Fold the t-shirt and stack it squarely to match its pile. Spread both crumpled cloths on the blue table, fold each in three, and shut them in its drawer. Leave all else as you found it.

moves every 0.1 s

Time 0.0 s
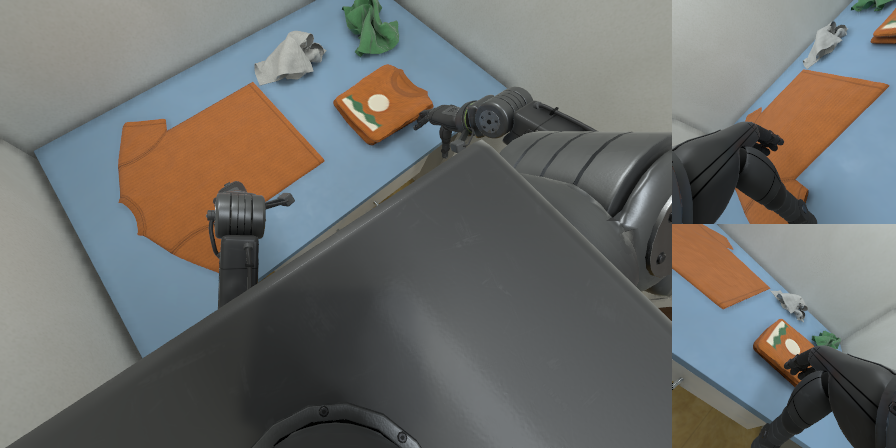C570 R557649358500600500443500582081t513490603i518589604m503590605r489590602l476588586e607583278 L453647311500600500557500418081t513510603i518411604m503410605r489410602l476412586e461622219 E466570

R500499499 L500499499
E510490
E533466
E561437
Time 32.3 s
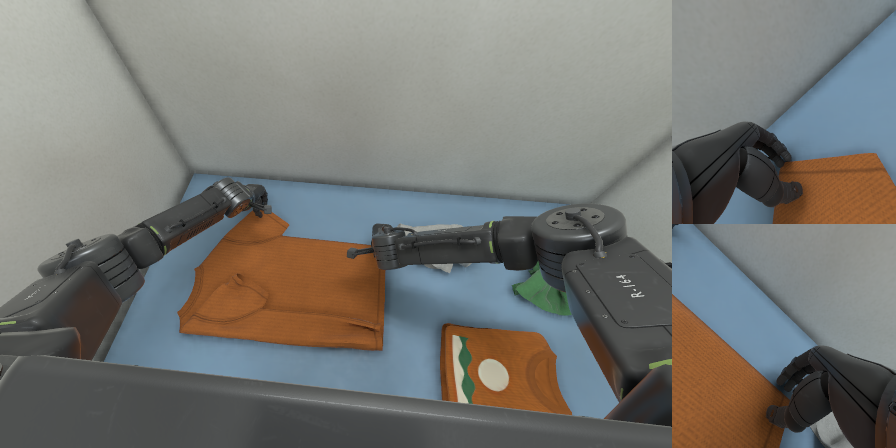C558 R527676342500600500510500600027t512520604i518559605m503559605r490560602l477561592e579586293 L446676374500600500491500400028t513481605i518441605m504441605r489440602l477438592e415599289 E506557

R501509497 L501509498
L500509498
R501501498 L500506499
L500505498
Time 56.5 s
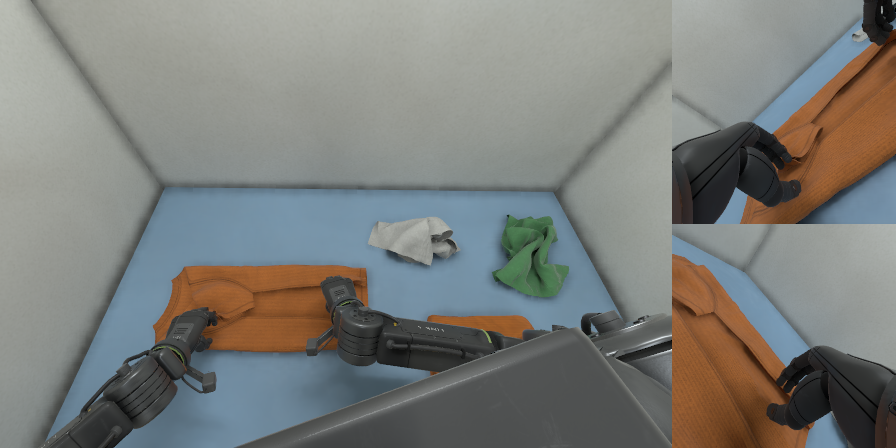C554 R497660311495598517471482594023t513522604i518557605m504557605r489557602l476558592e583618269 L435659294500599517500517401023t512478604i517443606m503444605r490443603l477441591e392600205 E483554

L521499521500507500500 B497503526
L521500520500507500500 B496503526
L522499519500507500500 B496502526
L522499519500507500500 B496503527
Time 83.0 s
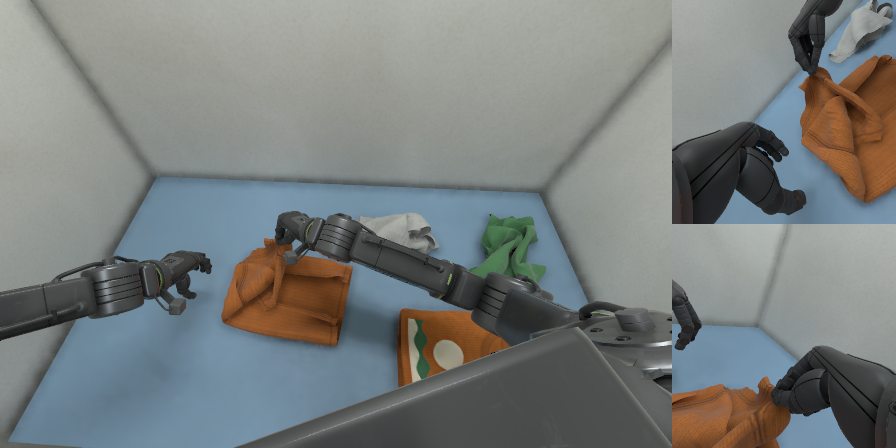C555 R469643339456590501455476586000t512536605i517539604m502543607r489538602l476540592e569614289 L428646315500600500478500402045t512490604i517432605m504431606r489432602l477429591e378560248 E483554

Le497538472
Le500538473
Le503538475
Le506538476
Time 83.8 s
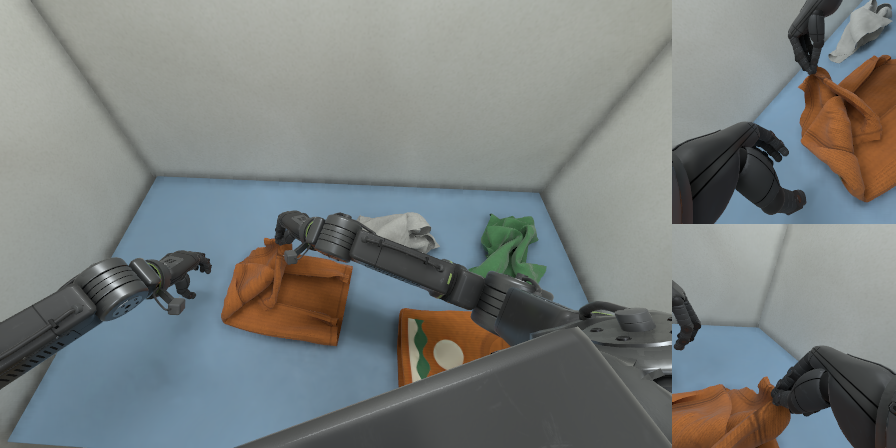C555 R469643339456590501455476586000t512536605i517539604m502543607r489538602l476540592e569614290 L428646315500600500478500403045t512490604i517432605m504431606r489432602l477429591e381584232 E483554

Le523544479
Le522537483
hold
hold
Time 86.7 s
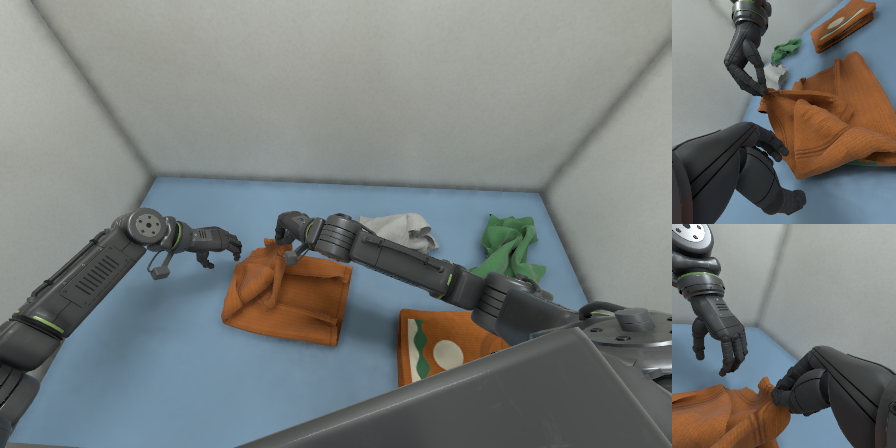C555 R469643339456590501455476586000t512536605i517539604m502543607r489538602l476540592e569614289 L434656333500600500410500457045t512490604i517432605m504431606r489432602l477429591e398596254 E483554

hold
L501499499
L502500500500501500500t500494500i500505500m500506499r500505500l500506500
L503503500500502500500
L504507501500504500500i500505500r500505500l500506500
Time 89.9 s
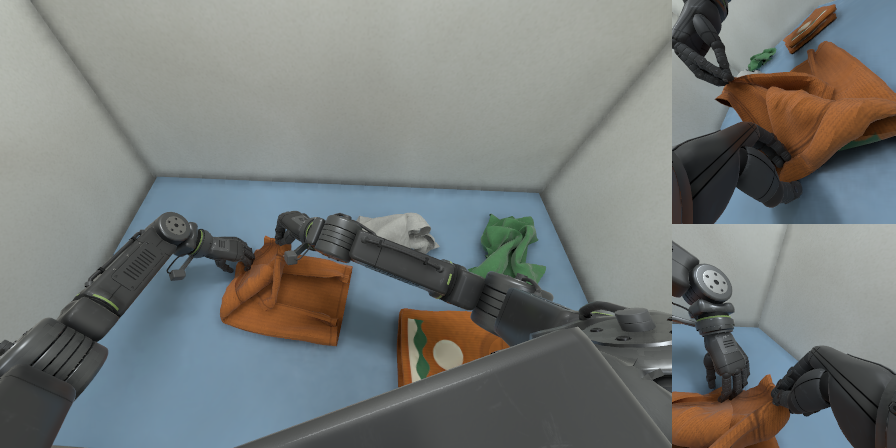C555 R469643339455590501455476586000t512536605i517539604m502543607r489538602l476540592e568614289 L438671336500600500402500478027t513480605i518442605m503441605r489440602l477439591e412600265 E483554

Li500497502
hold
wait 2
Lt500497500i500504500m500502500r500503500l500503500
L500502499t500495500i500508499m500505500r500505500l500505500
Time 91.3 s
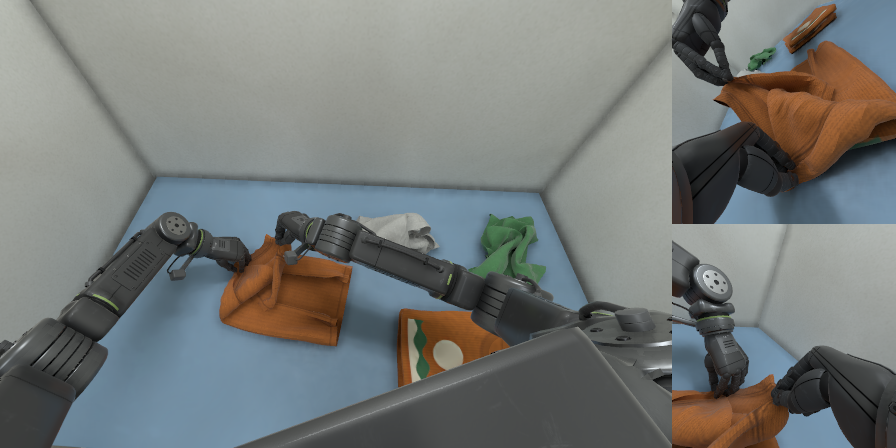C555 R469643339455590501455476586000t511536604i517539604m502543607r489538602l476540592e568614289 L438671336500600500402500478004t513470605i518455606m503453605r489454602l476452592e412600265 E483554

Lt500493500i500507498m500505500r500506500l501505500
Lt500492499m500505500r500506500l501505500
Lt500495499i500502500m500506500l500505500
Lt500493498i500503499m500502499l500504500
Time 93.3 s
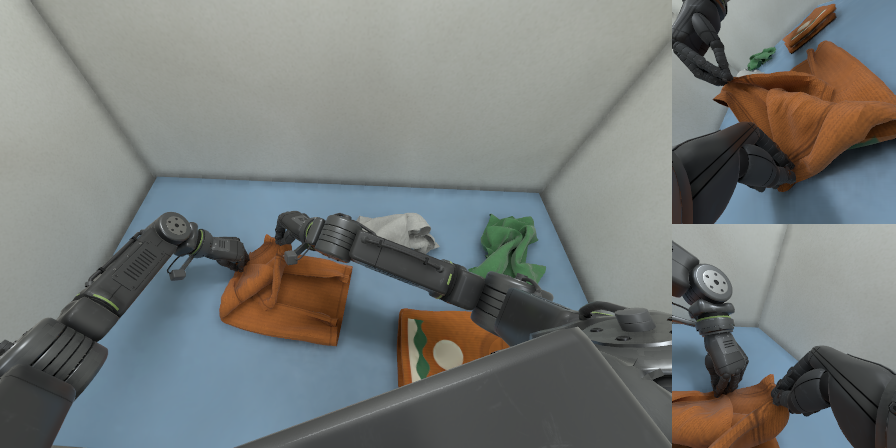C555 R469643339455590501455476586000t511536604i517539604m502543607r489538602l476540592e568614289 L438671336500600500402500478000t511466605i516456606m503459605r489461603l477460592e412600265 E483554

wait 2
L500498498
L500495497500498500500
R500499499 L499491495500497500500
L500487494500495500500
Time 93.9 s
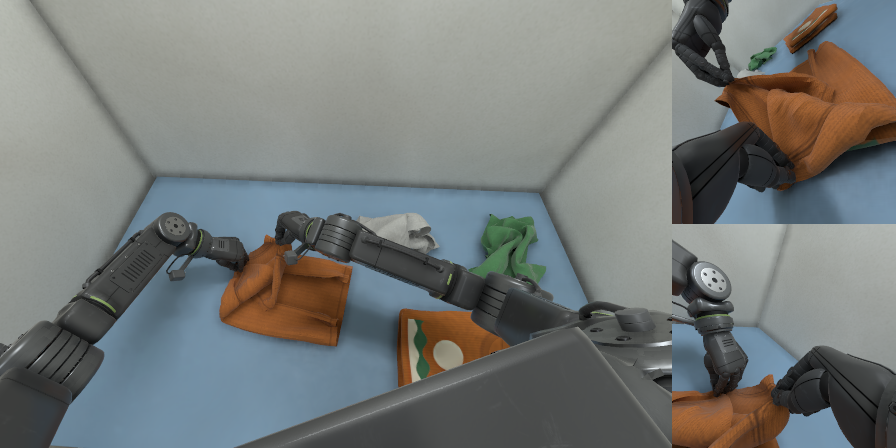C555 R469643339456590501455477586000t511536604i517539604m502543607r489538602l476540592e569614289 L438670335500600500403500477000t511465605i516455606m503459605r489461603l477460592e410600263 E483554

R500498498 L500482493500494500500
L501479491500493500500
R501497499 L501476489500492499500
L501474487500491499500
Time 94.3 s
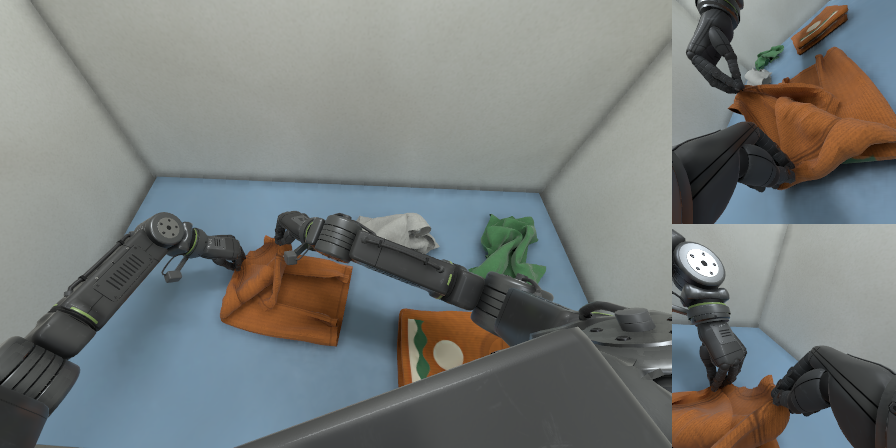C555 R469643339456590501455476586000t511536604i517539604m502543607r489538602l476540592e569614289 L438664333500600500405500470000t511465605i516455606m503460604r489461603l477460592e404600258 E483554

R501497500 L502473486500490499500
R500497499 L502473485500489500500
R500497499 L503475483500487500500
R500497499 L503476482500485500500
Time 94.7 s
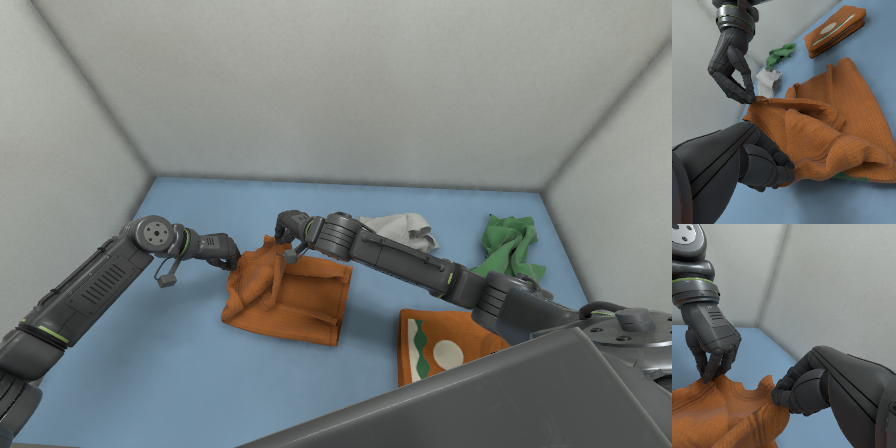C555 R469642339456590501455476586000t511536604i517539604m502543607r489538602l476540592e569614289 L438656328500600500409500459000t511464605i516455606m503461604r489461603l477460592e397598251 E483554

R499497499 L505477480500484499500
R498496499 L507477477500483499500
R497496499 L509478476500482499500
R497496499 L511479475500482500500
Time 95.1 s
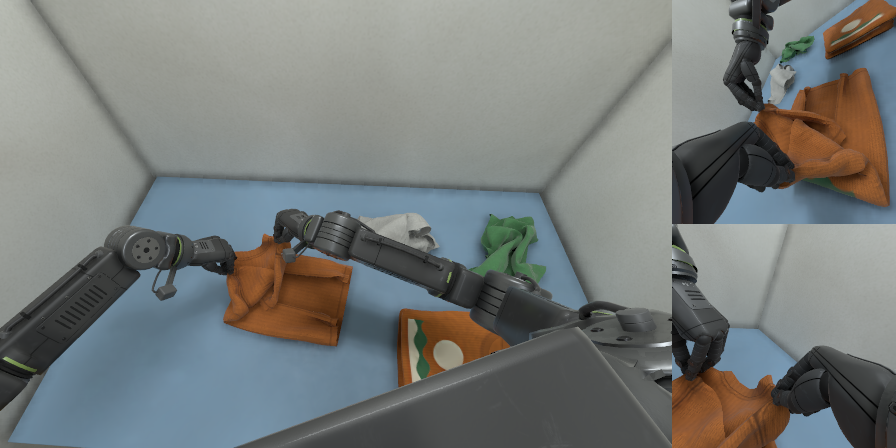C555 R468641339455590501455476586000t511536604i517539604m502543607r489538602l476540592e568614290 L440648322500600501418500442000t511464605i516455606m503461604r489461603l477460592e392596242 E483554

R497496499 L512480475500482499500
R497496499 L514480476500482499500
R497496500 L515482477499483500500
R497496500500501499500 L515483479499483501500
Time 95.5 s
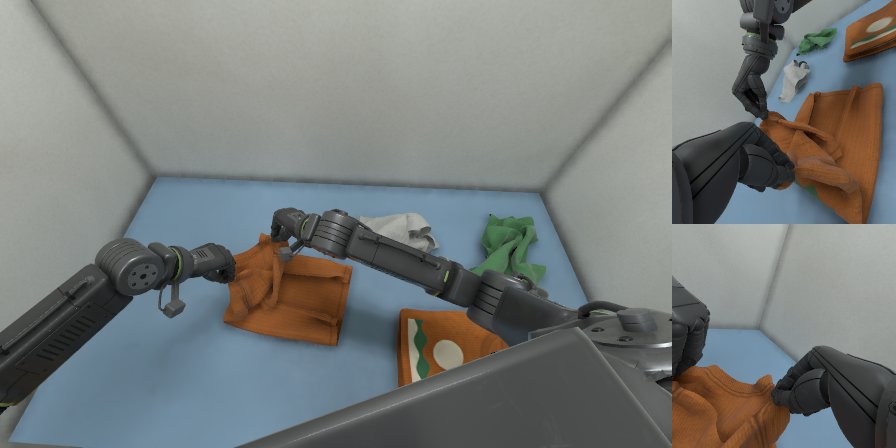C555 R467640339456590501455477586000t511536604i517539604m502543607r489538602l476540592e567614291 L444642314500600501431501427000t511464605i516454606m503461604r489461603l477460592e388595235 E483554

R497495500500502498500 L516485480500484503500e500503492
R498495500499503496500 L518486482501484504500e503506495
R498495500499503495500 L520487483501485505500
R498495500499504495500 L521488485501485506500
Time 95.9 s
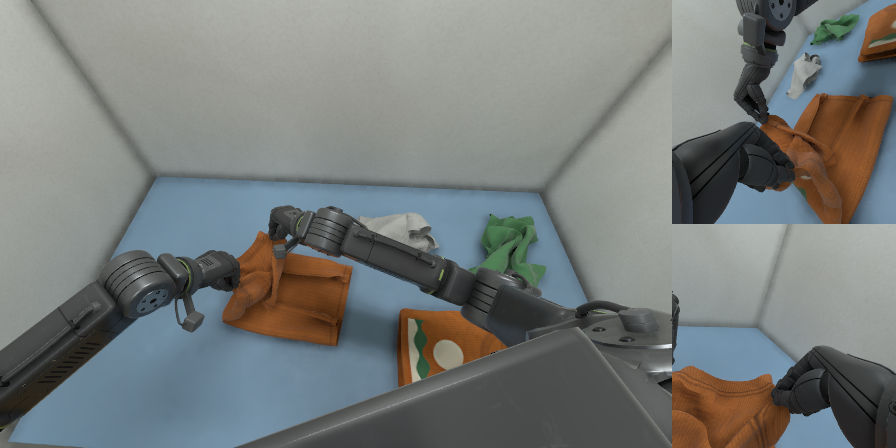C555 R466639339459591502457479588000t511536604i517539604m502543607r489538602l476540592e565614291 L449638308496600501445498416000t511464605i516454606m503461604r489461603l477460592e389597233 E483554

R498495500499504495500 L520490487501487506500
R498495500499503496500 L519491488501488506500
R499495500499503496500 L517492490501490505500
R499496500499502497500 L515494492501491504500e510508511
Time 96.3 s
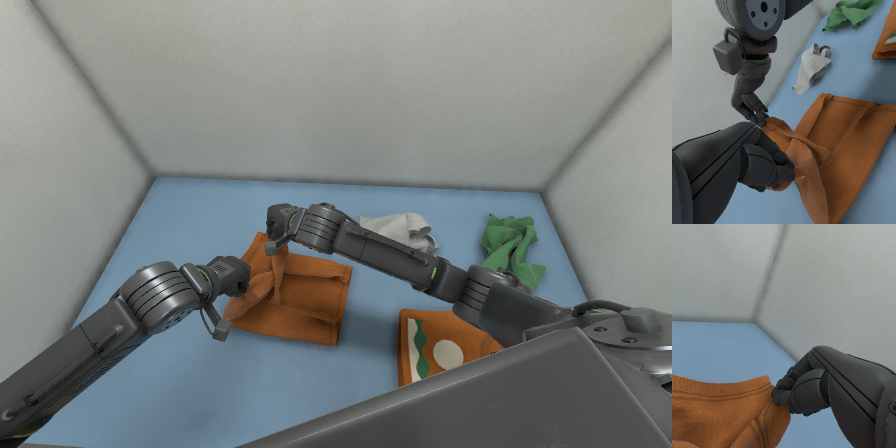C555 R465638340463593502459482589000t511536604i517539604m502543607r489538602l476540592e561614292 L454635305490600501456497410000t511464605i516454606m503461604r489461603l477460592e394602234 E483554

R500497500499502497500 L512496494501493503500e506503512
L509497495501495502500e503499511
R500499499 L506497497
R500499499 L504498498500499501500
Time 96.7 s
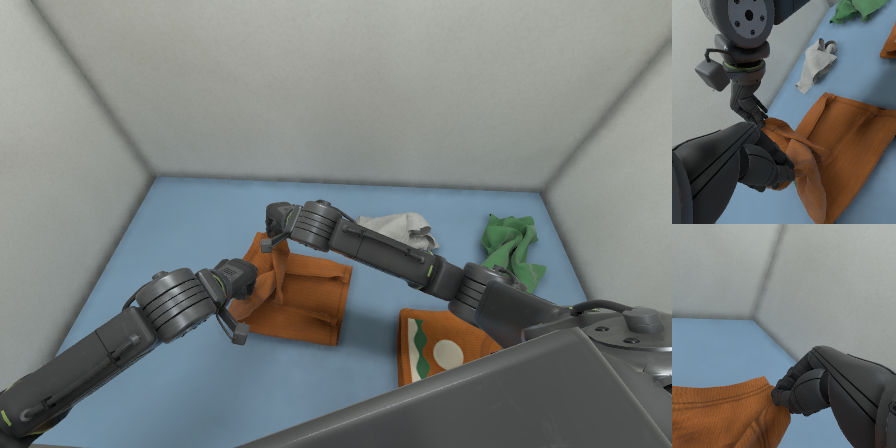C555 R465637340466594502460484590000t511536604i517539604m502543607r489538602l476540592e560613293 L458634303487599501464496407000t511464605i516454606m503461604r489461603l477460592e395602237 E483554

hold
hold
hold
hold
R500499499 L500500499
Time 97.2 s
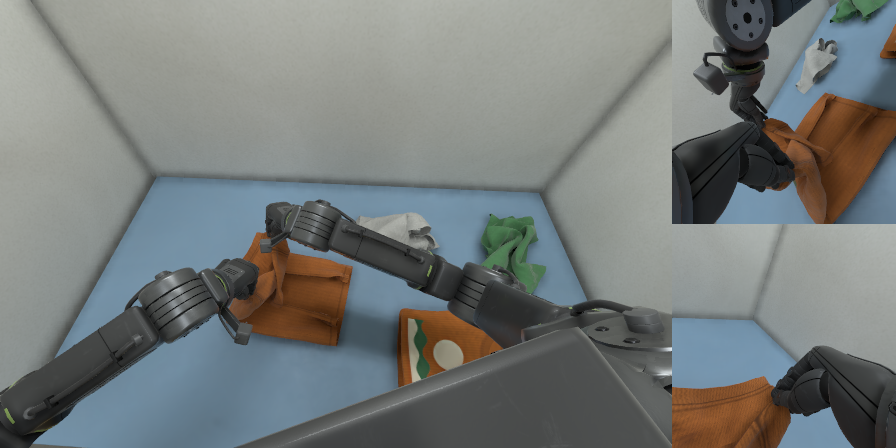C555 R465637340466594502460484590000t511536604i517539604m502543607r489538602l476540592e560613293 L458633303486599501464496407000t511464605i516454606m503461604r489461603l477460592e395602238 E483554

R499499499 L499500499500499500500 B499500499
R496499500 L496500500 B498499498
R492499501500499500500 L494499501 B496497496
R489499503 L491499502500499500500 B494496494
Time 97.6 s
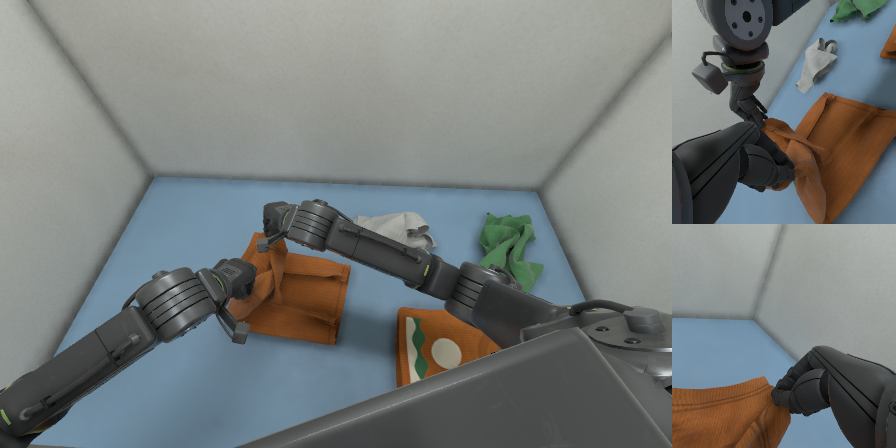C555 R463637340466594501460484590000t511536604i517539604m502543607r489538602l476540592e559613294 L457633303487599501465496406000t511464605i516454606m503461604r489461603l477460592e395602237 E483554

R486499504500498500500 L489499503500498500500 B492496492
R483499504500498500500 L485499504500497500500 B490495490
R479499504500497500500 L481499504500497500500 B489494489
R476499505500497500500 L479500505500497500500 B488493488
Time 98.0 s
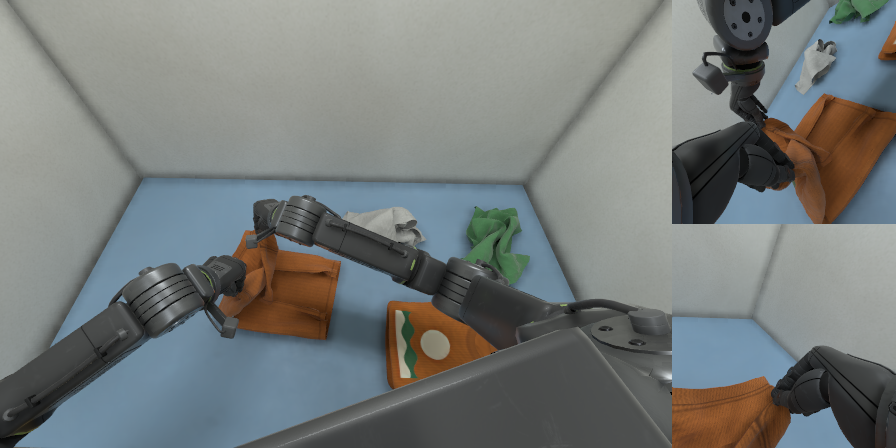C555 R458637342466594501458484589000t511536604i517539604m502543607r489538602l476540592e554613295 L453633305487599500467496406000t511464605i516454606m503461604r489461603l477460592e393600236 E483554

R474499506500497501500 L478500506501497501500 B487493487
R471499507501496500500 L477500506501496500500 B486493486
R470499507501496500500 L475499505500496500500 B485492485
R469499506501496500500 L474499505500496500500 B485492485
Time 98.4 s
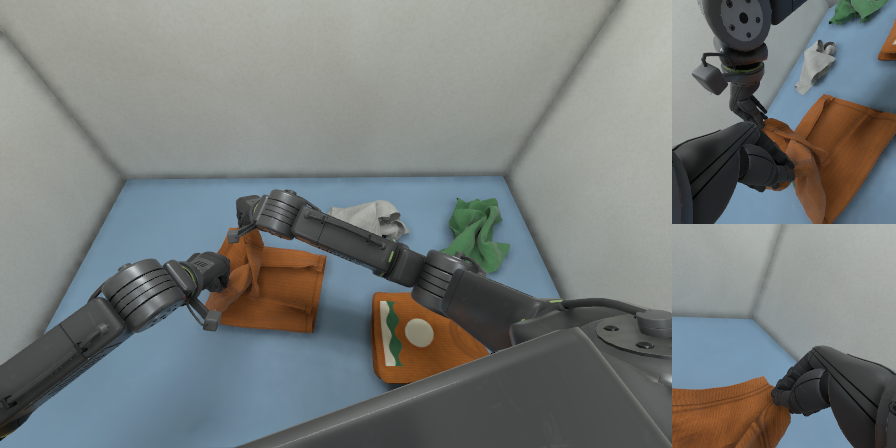C555 R448637344466594499454484587000t511536604i517539604m502543607r489538602l476540592e544611298 L444634307487599500471496404000t511464605i516454606m503461604r489461603l477460592e389597233 E483554

R469499506500496500500 L473499506500496500500 B485492485
R469498506500496501500 L474499506500496501500 B485492485
R469499505 L473499505500496501500 B485492485
R470499504500497501500e472486507 L475499504500496500500 B486493486
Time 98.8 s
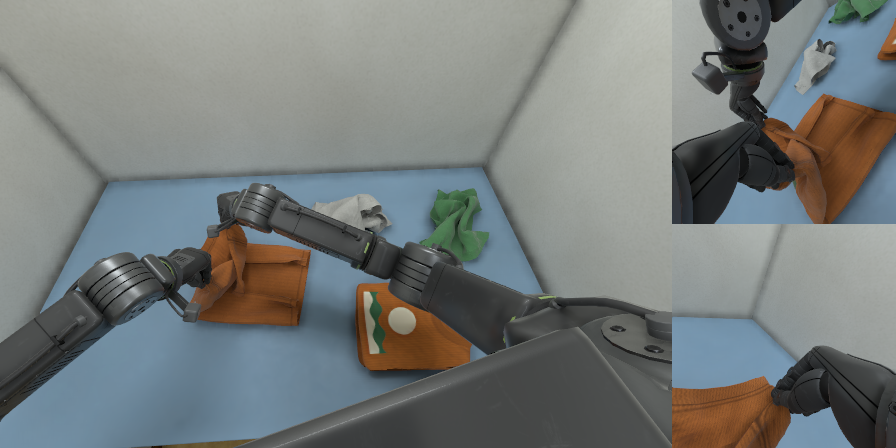C555 R437637346466594498450484585000t511536604i517539604m502543607r489538602l476540592e535608300 L435633309486599499476496403000t511464605i516454606m503461604r489461603l477460592e386593230 E483554

R472499504500497500500e473486506 L477499503501496500500 B487493487
R474499504500497500500e474485506 L478499503 B488493488
R477499504501497500500 L480500503500497500500 B489494489
R480498502501497500500 L483499503 B491495490
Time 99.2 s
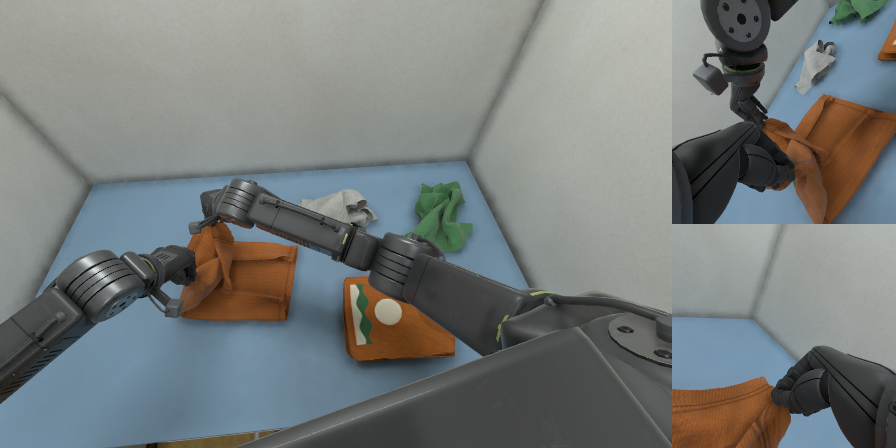C555 R429637348466594496447484583000t511536604i517539604m502543607r489538602l476540592e526604302 L428634310487599499479496402000t511464605i516454606m503461604r489461603l477460592e383590228 E483554

R483499501 L485499502500498501500 B492496491
R486499501500498500500 L488499502500498501500 B494496493
R490499501 L491499501 B495497495
R494499500 L495499500500499500500
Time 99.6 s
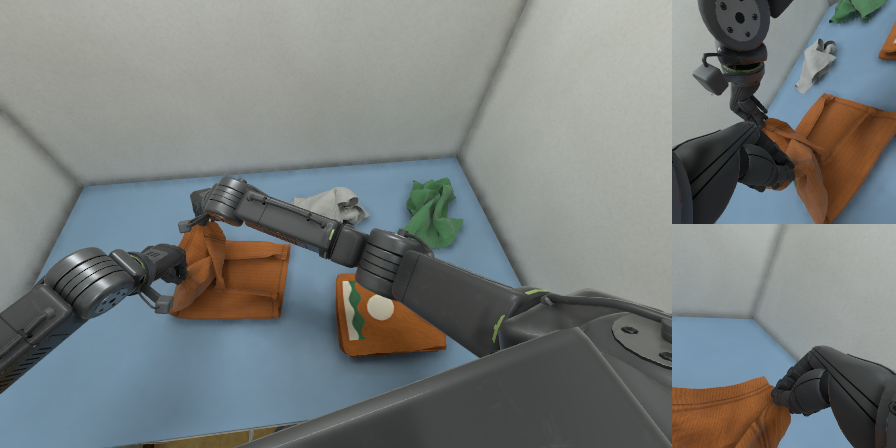C555 R424637348466594496445484582000t511536604i517539604m502543607r489538602l476540592e522601302 L424633311486599498481496402000t511464605i516454606m503461604r489461603l477460592e383589227 E483554

R497498500
hold
R500499500
hold
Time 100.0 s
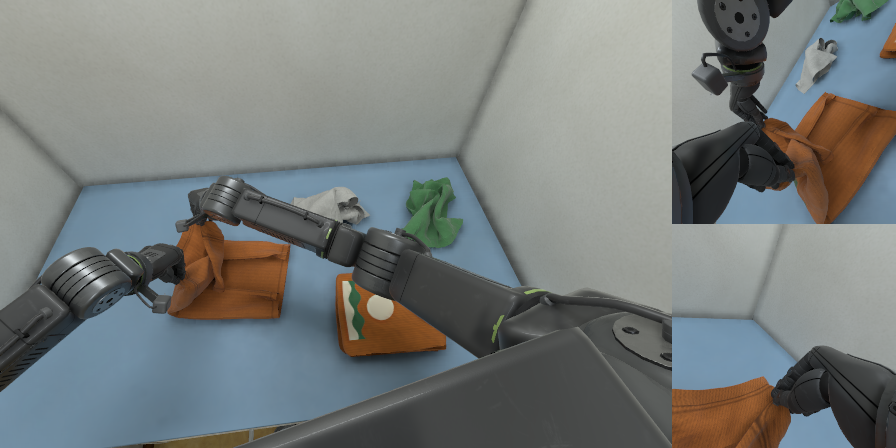C555 R423637348466594496445484582000t511536604i517539604m502543607r489538602l476540592e521600301 L423634311487599498481496402000t511464605i516454606m503461604r489461603l477460592e383588226 E483554

L502499499
hold
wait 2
R504499499500500501500 L504500500500500501500
R507500500e507500504 L507500500
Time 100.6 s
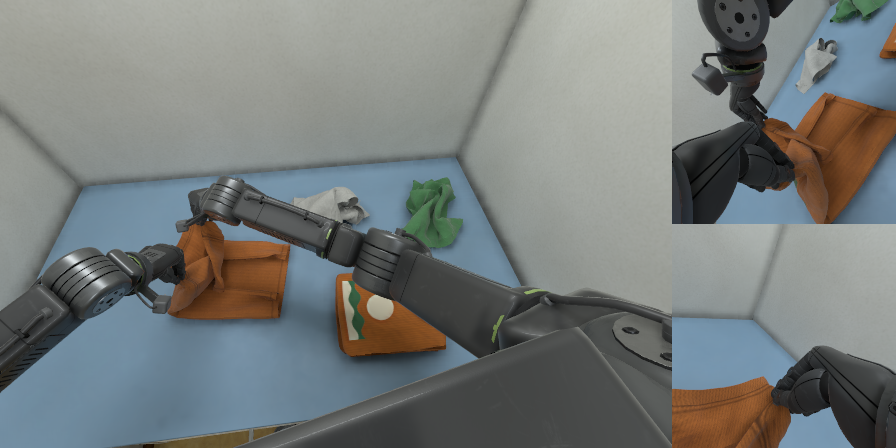C555 R423637348466594496445484582000t511536604i517539604m502543607r489538602l476540592e521600301 L423634311486599498481496402000t511464605i516454606m503461604r489461603l477460592e383588226 E483554

R512501500499501502500e513501506 L511501500500500502500
R515502500499501503500e516501507 L515502500500499503500
R517503500499502504500 L518503501500499504500
R520504500498502505500 L521504501500499505500
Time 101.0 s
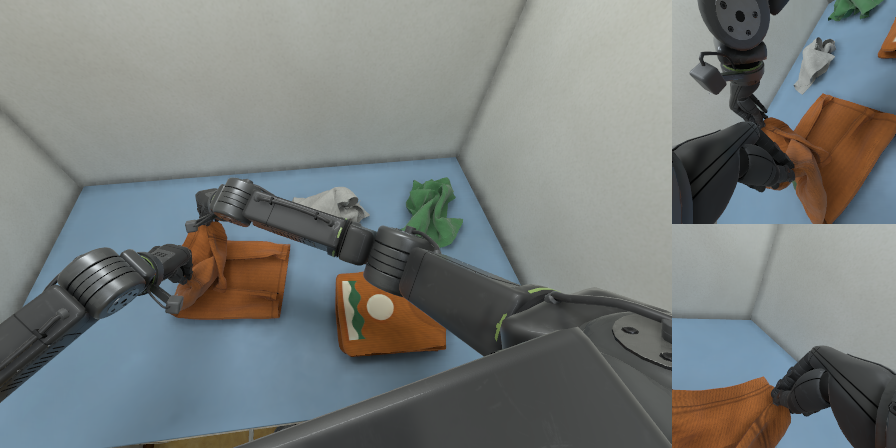C555 R427638348464593495447483583000t511536604i517539604m502543607r489538602l476540592e526601303 L427634311484599498482495402000t511464605i516454606m503461604r489461603l477460592e385591229 E483554

R523505500498502505500 L524505501500499506500
R526506500498502506500 L526507501500499506500
R528507500498502506500 L528508501499499507500
R529508500498503507500 L531509501499499507500e515509528
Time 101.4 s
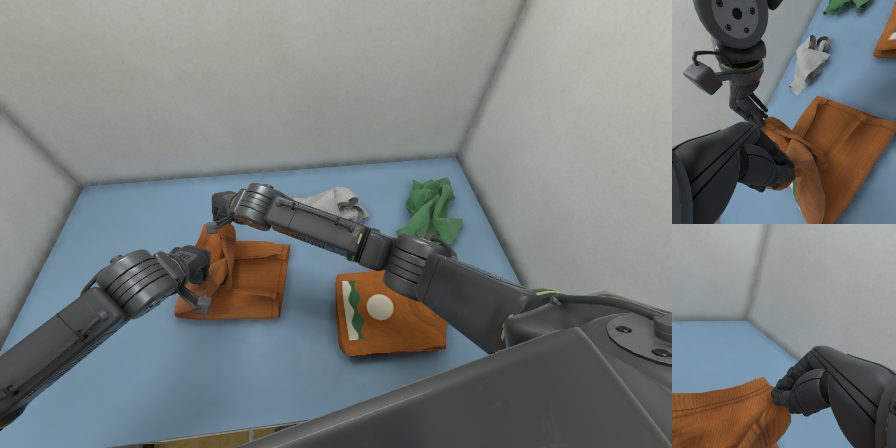C555 R434640349458591494450482585000t511536604i517539604m502543607r489538602l476540592e534605302 L434637312477597498483494402000t511464605i516454606m503461604r489461603l477460592e390597234 E483554

R529509500497503507500 L532510502499499508500e505487543
R529510501497503508500 L531510502500499508500e496462558
R527511501497503508500 L528511501500499508500e497445569
R526511500498503508500 L524512500499499508500e505438573
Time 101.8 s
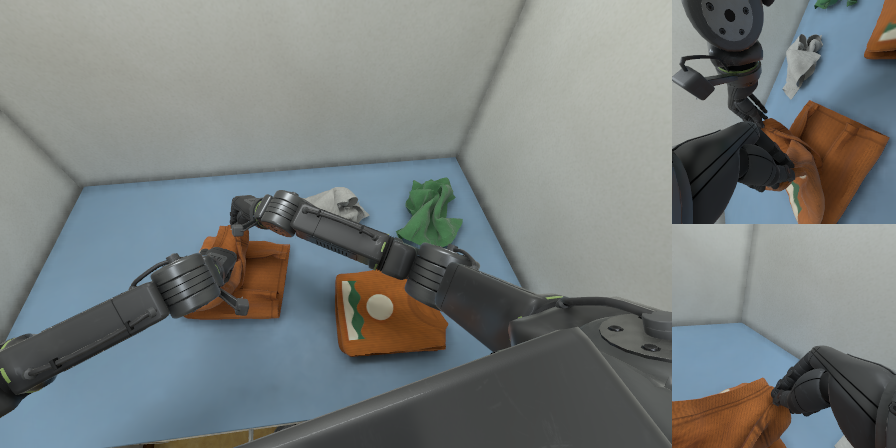C555 R441642349451587493454481586000t511536604i517539604m502543607r489538602l476540592e544609299 L443640313470595497484492402000t511463605i516454606m503461604r489461603l477460592e390590250 E483554

R524511500498503507500 L522513499499498508500e516440571
R523511499498503507500 L519513499499498508500e528445567
R521512499497503507500 L518513499499498508500e537453560
R519511499497503508500 L517513499498498508500e542461552
